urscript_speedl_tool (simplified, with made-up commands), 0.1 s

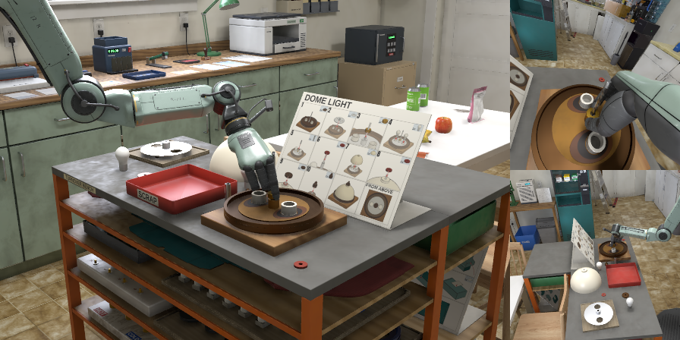R 39 516 1391, 33 94 7, 19 0 -98, 12, tips 20 33 148, 21 75 150, 9 53 79, -13 49 71. Base. Camera 606, 0 31 95, 100 1 0

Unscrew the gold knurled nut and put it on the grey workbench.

speedl(in_tool([0.000, 0.000, 0.000, 0.38, 0.00, -1.08]), a=5)
rq_move(255)
set_thumb([0.000, 0.000, 0.000])
set_index([0.000, 0.000, 0.000])
set_middle([0.000, 0.001, -0.012])
set_ring([0.000, 0.000, 0.000])
set_base([0.000, 0.000, 0.00])
